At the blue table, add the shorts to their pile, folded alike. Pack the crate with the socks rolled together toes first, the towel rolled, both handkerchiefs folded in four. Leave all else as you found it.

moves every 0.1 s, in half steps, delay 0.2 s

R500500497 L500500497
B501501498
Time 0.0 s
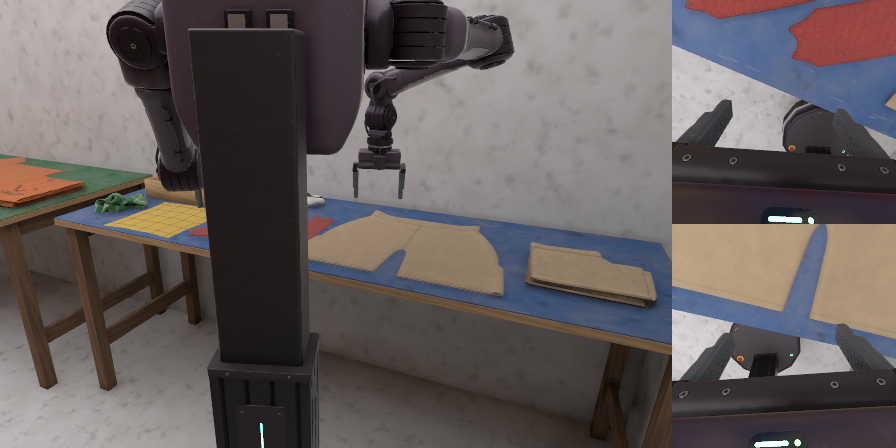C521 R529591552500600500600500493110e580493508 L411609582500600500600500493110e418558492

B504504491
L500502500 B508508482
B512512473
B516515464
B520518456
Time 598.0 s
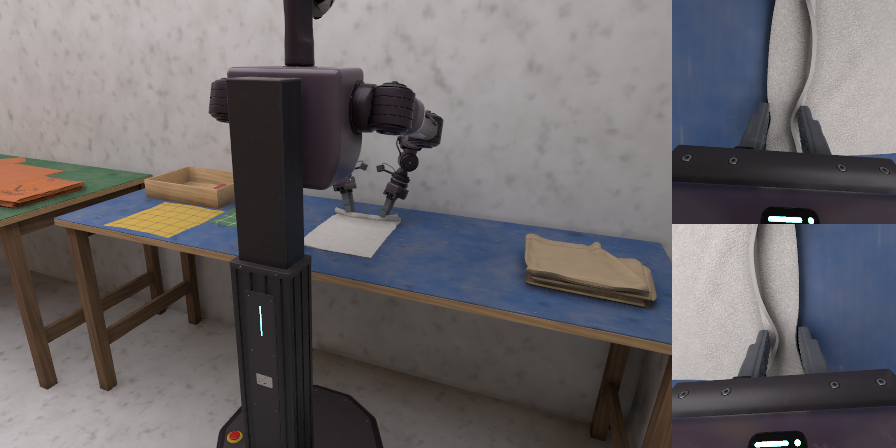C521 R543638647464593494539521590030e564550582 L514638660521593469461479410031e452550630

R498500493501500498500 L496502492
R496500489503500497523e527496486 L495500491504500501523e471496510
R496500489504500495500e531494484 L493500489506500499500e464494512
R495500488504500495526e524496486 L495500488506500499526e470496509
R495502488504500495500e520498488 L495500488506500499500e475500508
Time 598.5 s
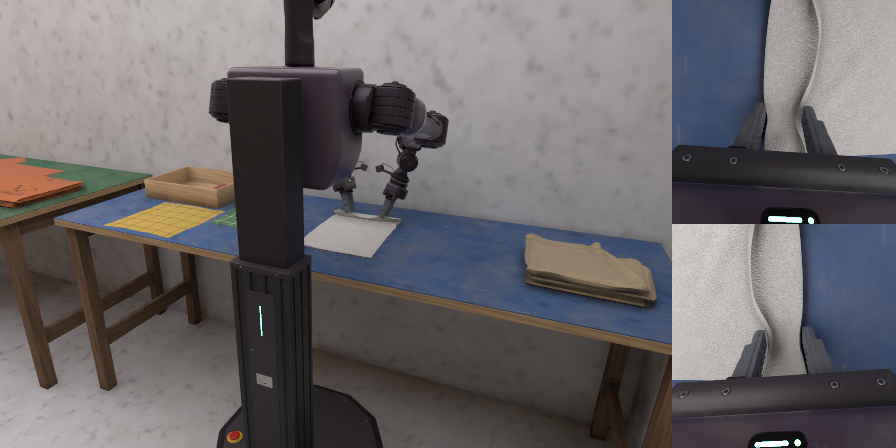C521 R543638646466594495539519590053e569549580 L513638659520594472461481410053e447550632

R495502488503500497511e520496488 L495500488506500499511e479496506
R496500489504500498500 L495500488504500501500
R496498489505498497500 L495500491504500501500
L498500493
L498500496501500498500
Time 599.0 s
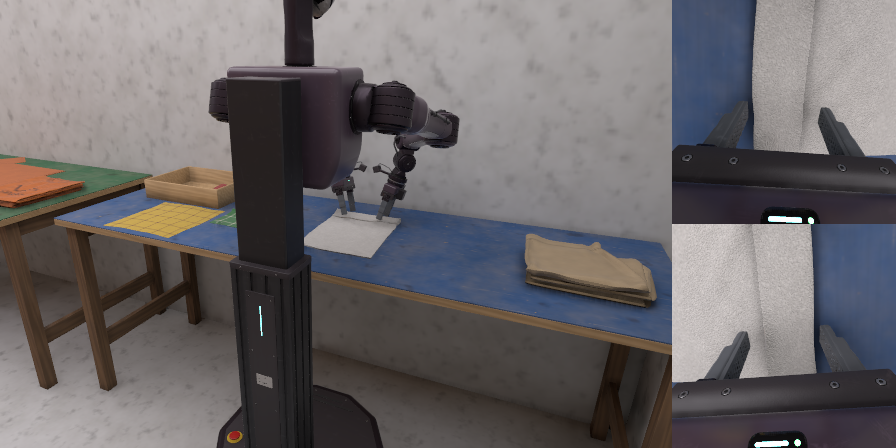C521 R542638643469595499539514591076e576549575 L512638656520595476461486409076e440549633

R498502499
hold
hold
hold
R503498505499500502489 L503500505498500499489
R505496512499502504479 L504496514497500497478
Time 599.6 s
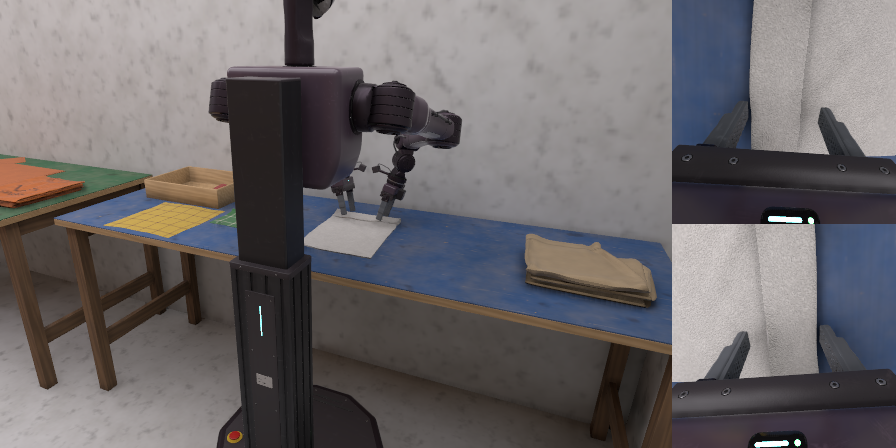C521 R542638643469595499539514591076e576549575 L512638656520595477461486409076e439549633

R507496516 L504496517497500497500
R506498515499500504465 L506498515497500497465
R506502515499500504500 L507502514497500497500
R506504515499500504469 L507504514497500497466
R505504509 L505506509e532494495
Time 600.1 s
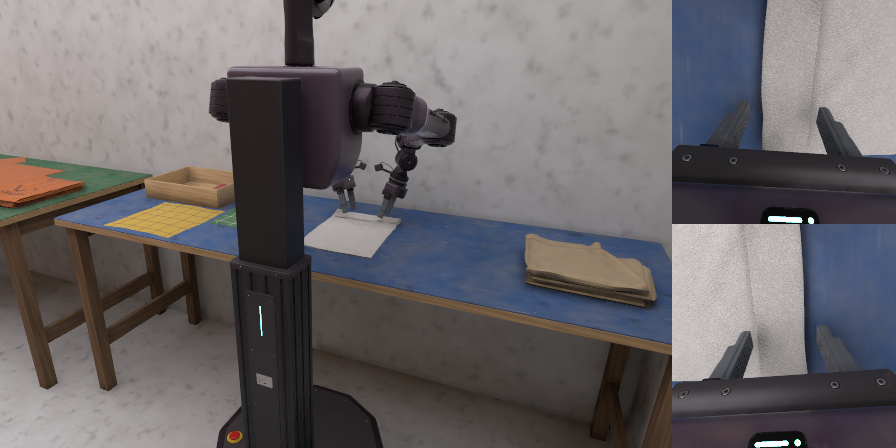C521 R543637647466594498539516591055e570548579 L513637660522594474461484409058e445548633

R503506505500500503500 L502506507498500499500e524492496
R502510501 L500508503e520496498
R498512499 L500512500e515500497
R500514497 L498514499
R500514497 L500514497
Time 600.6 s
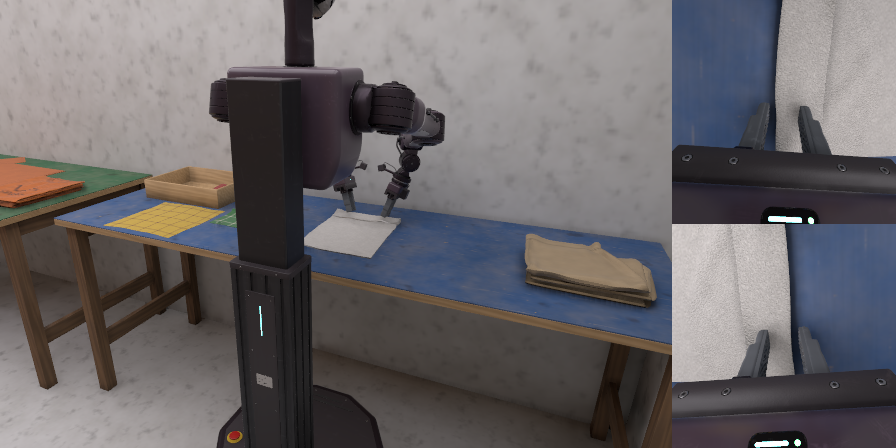C521 R545639650463593498538517591031e565548582 L515639662523593472461483410031e450547631

hold
R497504497
hold
hold
R499500494500500500497 L498502496500498500497
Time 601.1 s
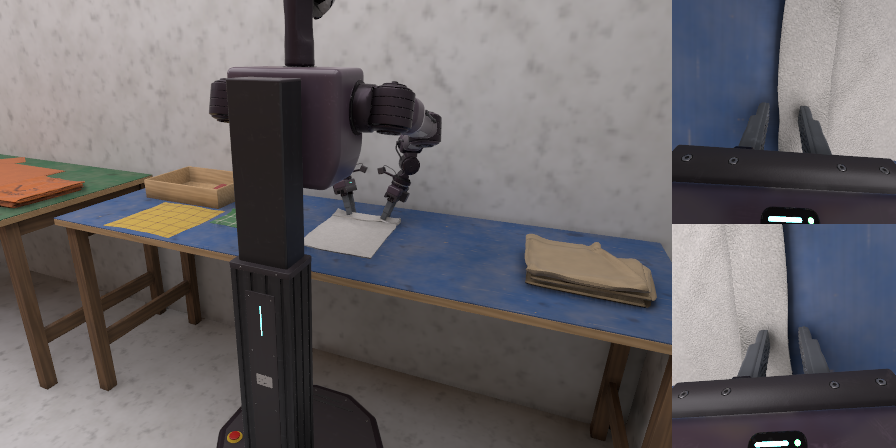C521 R544641650463593498539517591031e563549583 L515641662523593472461483410031e451548631

R498500493 L497500495
R496500492 L496500492
R496500492 L496500492
R496500492500500500497 L496500492500500500497
R496500492500500500497 L495500493500500500497
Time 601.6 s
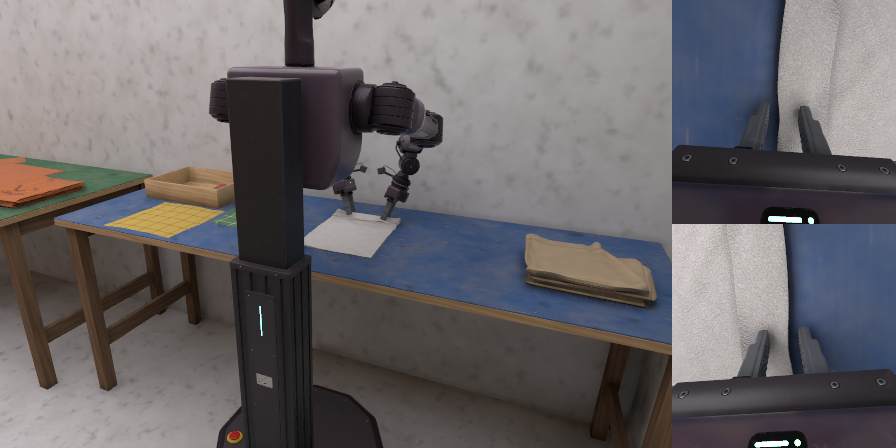C521 R544641649463593498538518591028e566549582 L514641662524593472461483409028e449548632

R498500493 L496500492
R496500492500500500497 L498500493500500500497
R496500492 L498500493
R498500493500500500497 L496500492500500500497
R498500493 L495500493
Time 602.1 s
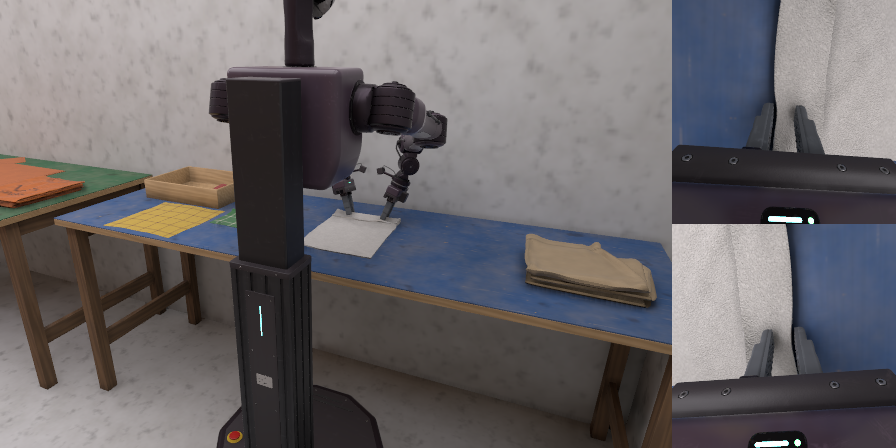C521 R543641648463593498538518591022e568550580 L514641660524593472461483409022e447548632

R496500492500500500497 L497500495500500500497
hold
R500500497500500500497 L498500496500500500497
hold
R500500497501500498497 L500502497500500500497
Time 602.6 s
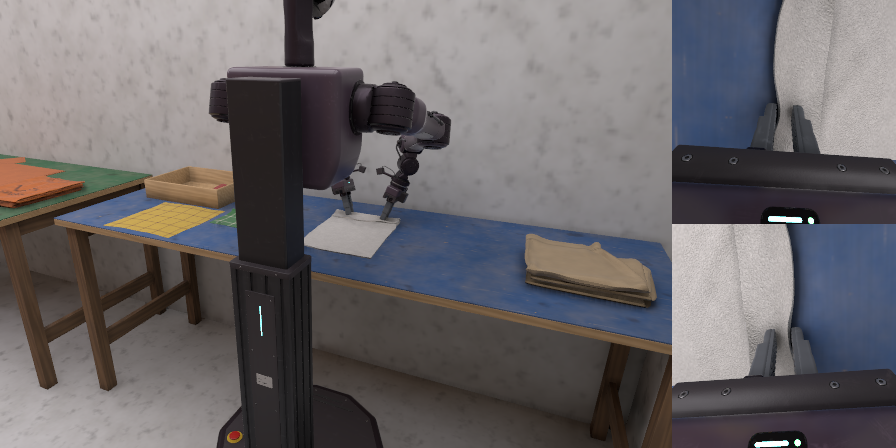C521 R543640647463593497539518591013e569550579 L513640659524593472461483409013e445548633

L500502497
R500500497500500500497 L500500497500500500497
hold
R498502499500500500497 L498500499500500500497
hold
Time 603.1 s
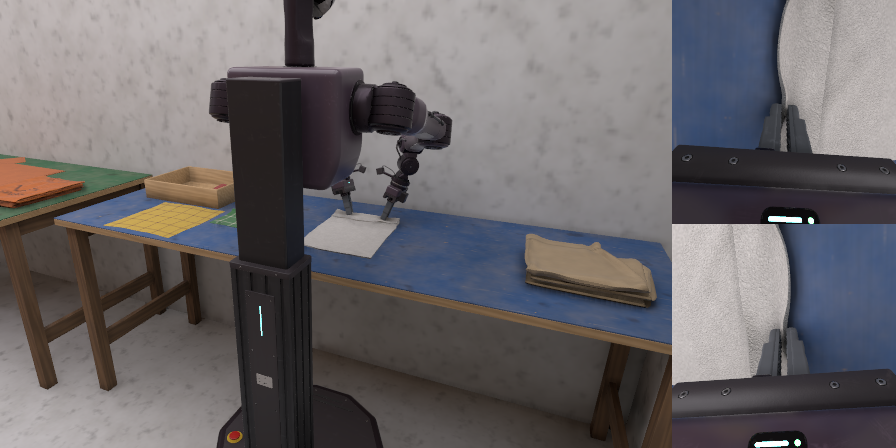C521 R543640647464593498539517591005e570550579 L513640659523593472461483409006e445549632

hold
R500498497504500498500 L500500497503500500500
R500496497507500495500 L500498497508502499500
R498492496510500490507 L498492496515502497507
R497486495516500487500 L497486495519500495500
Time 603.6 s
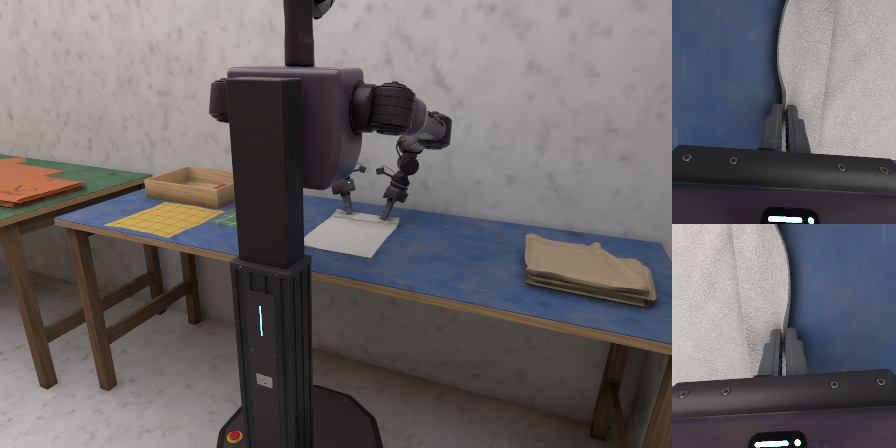C521 R543640647465594499539515591004e572550577 L513640659523594473461484409004e443548633

R496484492521500487500 L495484493525500495500
R498486490523500485500 L496486492528500494500
R496488489526500485500 L496490489529500493500
R493490489526500485500 L495490488529500493500
R493492486527500483500 L493490486529498493500
